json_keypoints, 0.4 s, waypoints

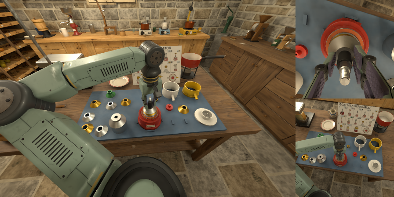R 568 -46 157, 0 0 -100, -27 96 0, 33. Base. Head -5 45. Camera 237 -7 529, 70 -6 -71, -9 -100 0
{"arm": {"points": [567.7, -46.6, 277.0, 574.8, -71.7, 156.9, 560.8, -21.1, 157.0]}, "base": [0.0, 0.0, 0.000], "head": [-0.086, 0.785]}

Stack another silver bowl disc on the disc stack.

{"arm": {"points": [567.7, -46.4, 267.5, 577.4, -80.4, 147.5, 558.5, -12.2, 147.5]}}
